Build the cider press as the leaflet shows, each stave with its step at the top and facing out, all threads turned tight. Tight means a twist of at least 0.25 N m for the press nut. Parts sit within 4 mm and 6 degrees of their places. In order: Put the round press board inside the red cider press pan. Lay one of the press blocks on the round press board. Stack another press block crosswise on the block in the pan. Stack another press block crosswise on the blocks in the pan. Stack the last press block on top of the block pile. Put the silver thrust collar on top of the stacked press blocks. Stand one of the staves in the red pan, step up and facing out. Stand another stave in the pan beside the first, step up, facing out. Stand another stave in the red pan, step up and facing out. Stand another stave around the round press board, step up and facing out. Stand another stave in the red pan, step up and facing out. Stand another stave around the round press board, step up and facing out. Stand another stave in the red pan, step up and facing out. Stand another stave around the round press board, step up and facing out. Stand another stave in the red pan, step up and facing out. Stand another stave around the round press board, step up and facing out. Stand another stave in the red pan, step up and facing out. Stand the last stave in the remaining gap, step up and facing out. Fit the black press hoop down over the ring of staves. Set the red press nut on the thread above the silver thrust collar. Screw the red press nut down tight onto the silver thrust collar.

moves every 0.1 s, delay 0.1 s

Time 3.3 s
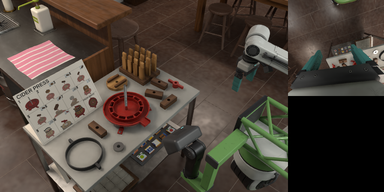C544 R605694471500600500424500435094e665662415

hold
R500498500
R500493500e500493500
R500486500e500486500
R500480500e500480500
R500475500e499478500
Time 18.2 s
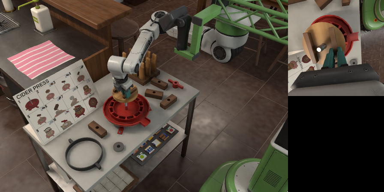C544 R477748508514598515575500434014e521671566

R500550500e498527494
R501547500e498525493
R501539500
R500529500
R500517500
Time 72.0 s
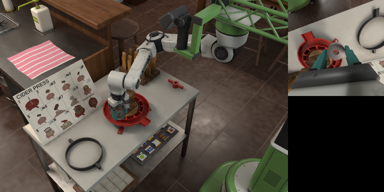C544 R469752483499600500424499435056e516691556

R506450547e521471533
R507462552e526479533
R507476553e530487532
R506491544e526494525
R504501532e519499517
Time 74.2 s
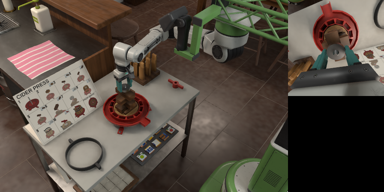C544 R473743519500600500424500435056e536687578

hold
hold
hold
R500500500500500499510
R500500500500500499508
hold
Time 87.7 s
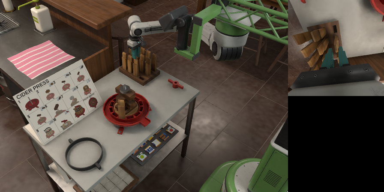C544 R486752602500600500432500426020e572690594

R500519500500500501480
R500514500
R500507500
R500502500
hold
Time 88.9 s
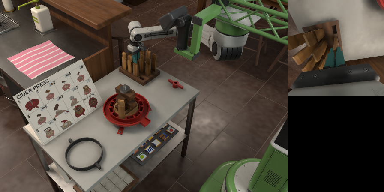C544 R486760602499600500432499426008e572695593

R501469499
R504460496500499500500
R510460491500496500500
R516469483500493499500e516484506
R519481469500490499500e518489505
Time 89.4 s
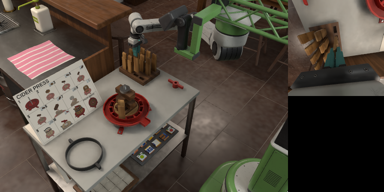C544 R488744600499600500434500425008e574687596

R519490455499487500500e516497503
R516496444499483500500e510502501
R512498436500482500500e498503499
R507499432500482499500e489504498
R505500431499481499500e482504497
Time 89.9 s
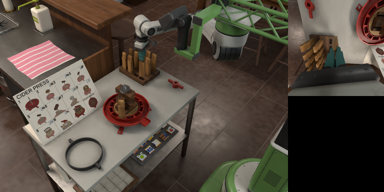C544 R497739576499600501455500411008e580685597

R504500431499481500500e475503495
R504500431499482500500
R503500432500482500500
R502500432500482500500
R501500432499482500500
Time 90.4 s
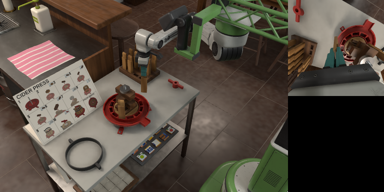C544 R499739540500600500488500401008e566687594

R499500434499482499500e449501477
R491500439500482499500e446499472
R481499445500484500500e447497468
R472500458499487500500e456498469
R466501473499490501500e467497474
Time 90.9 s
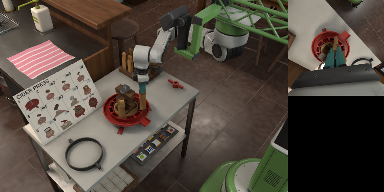C544 R497739509501600501518500402008e538687580

R467502487500494501500
R472501496500497501500
R482501501
R490500502500499500500
hold
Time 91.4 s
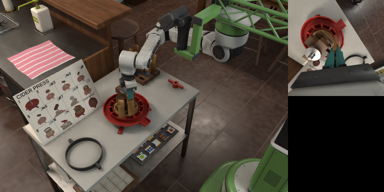C544 R481740499500600500530500405008e527686571

hold
hold
hold
R500500500
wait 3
R501505500499500500500
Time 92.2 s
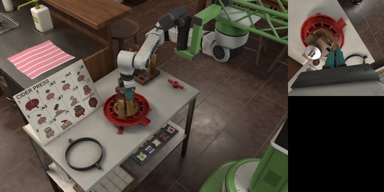C544 R480740499500600500531500405008e527686571

R501510500
R501514500
R500515499
R500516500
R500515500
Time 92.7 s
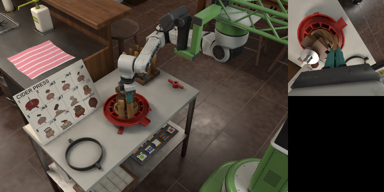C544 R480746499500600499531499405008e528690571

R501512500
R500507500
R500503500
hold
hold
R500500500500500500510
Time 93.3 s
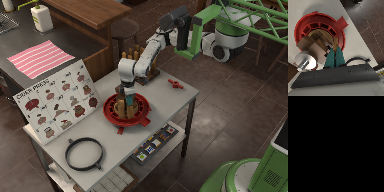C544 R480751499500600499531499405008e529693570

R500500500500500500509
hold
hold
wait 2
R500496500
R500489500
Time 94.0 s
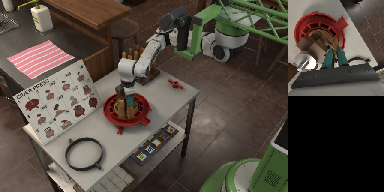C544 R480751499500600499531499405017e529693570

R501479501500501500500e499485504
R502468504
R504465514500504500500
R507472528500508500500
R511484544500512500503
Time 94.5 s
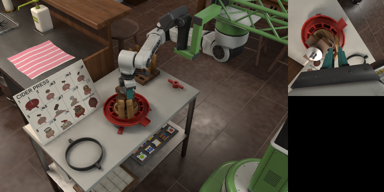C544 R480740500500600499530499405017e529686573

R514497556500515500500e543499532
R514506563500517500500e549503531
R511510565500517499500e548505526
R506511565500518499500e543505520
R502512566501518500500e538505515
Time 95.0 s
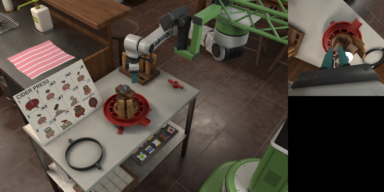C544 R487737531500600499502499400020e551686588

R498511566501518500500e532504511
R494511566500518500500e523503507
R491511566500518500500e515503504
R489511565501517500500e508502502
R488511565501517500500e504500501
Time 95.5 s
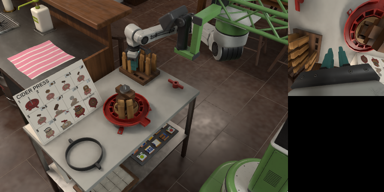C544 R485743566500600499468499405020e567688594

R488511565501518500500
R488510562501517500500
R489509557501515500500
R491507547501513501500
R493505534501510501500e489497497
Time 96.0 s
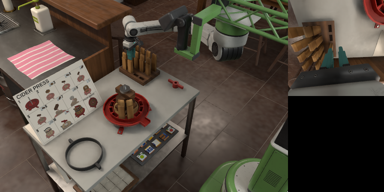C544 R479749600501600499441500419020e564689593

R494503521501506500500
R496501512501503500500
R498500505
hold
hold
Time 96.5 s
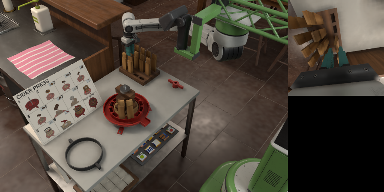C544 R477751611500600500432500426020e560688592

hold
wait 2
R500506499
R499512499
R499518499500501500500
R500519500500501500480
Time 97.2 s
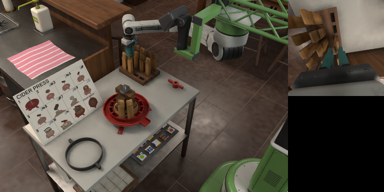C544 R476754611500600500432500426020e560689591

R500515500
R500507500
R500502499
hold
hold
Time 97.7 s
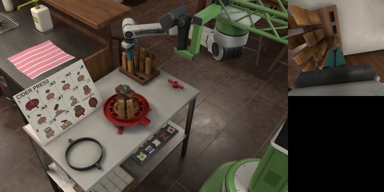C544 R476760611500600500432500427009e559693590

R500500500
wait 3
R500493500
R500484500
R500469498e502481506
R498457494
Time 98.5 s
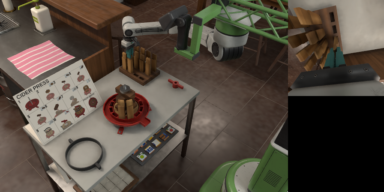C544 R476755611500600500432500427008e560692590

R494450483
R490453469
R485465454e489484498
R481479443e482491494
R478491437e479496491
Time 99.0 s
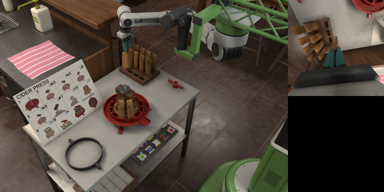C544 R471734595500600501432500427008e558681592

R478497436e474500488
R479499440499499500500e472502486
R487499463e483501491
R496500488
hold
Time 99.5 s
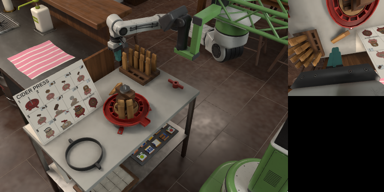C544 R462732569500600500433500426000e546680586

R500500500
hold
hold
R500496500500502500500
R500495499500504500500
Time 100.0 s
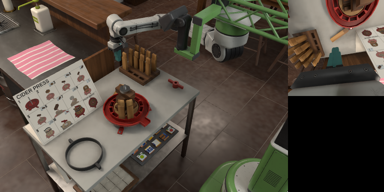C544 R462732569500600500432500426000e546680586

R499502498500509500500
R498514498500514500540
R496529497500520500540
R496540496500525500540e496523494
R495551495501530500540e495528491
